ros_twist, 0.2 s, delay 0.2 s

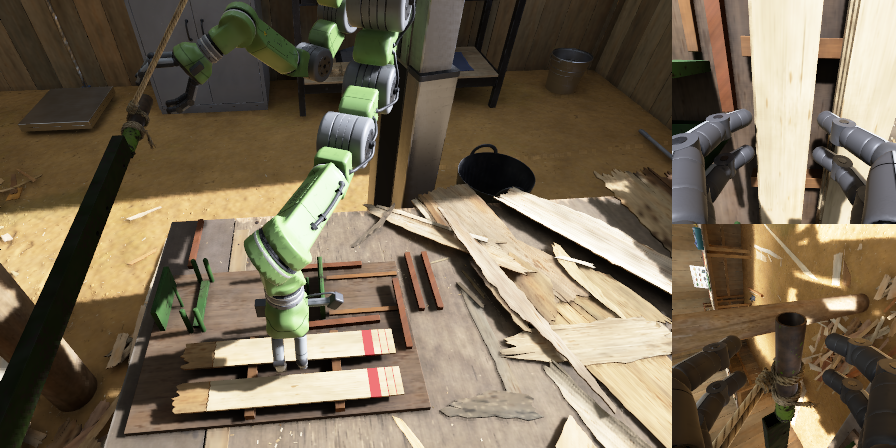R 544 -11 993, 86 2 -50, -50 -2 -86, 73, tips 18 -45 147, 18 44 146, -18 44 146, -18 -44 146. L 375 604 772, 0 0 -100, 22 97 0, 56, tips 18 36 147, 18 -36 147, -18 -36 147, -18 36 147. Base. Camera 413 994 1438, -21 -69 -69, -95 30 0

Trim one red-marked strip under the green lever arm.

right_twist: {linear: {x: 0.000, y: 0.000, z: 0.000}, angular: {x: 0.00, y: 0.00, z: 0.00}}
right_gripper: {position: 0.073}
right_thumb: {thumb_x: 0.000, thumb_y: 0.000, thumb_z: 0.000}
right_index: {index_x: 0.000, index_y: 0.000, index_z: 0.000}
right_middle: {middle_x: 0.000, middle_y: 0.000, middle_z: 0.000}
right_ring: {ring_x: 0.000, ring_y: 0.000, ring_z: 0.000}
left_twist: {linear: {x: 0.002, y: -0.001, z: -0.009}, angular: {x: 0.00, y: 0.00, z: 0.00}}
left_gripper: {position: 0.057}
left_thumb: {thumb_x: 0.000, thumb_y: 0.000, thumb_z: 0.000}
left_index: {index_x: 0.000, index_y: 0.000, index_z: 0.000}
left_middle: {middle_x: 0.000, middle_y: 0.000, middle_z: 0.000}
left_ring: {ring_x: 0.000, ring_y: 0.000, ring_z: 0.000}
cmd_vel: {linear: {x: 0.000, y: 0.000}, angular: {z: 0.00}}
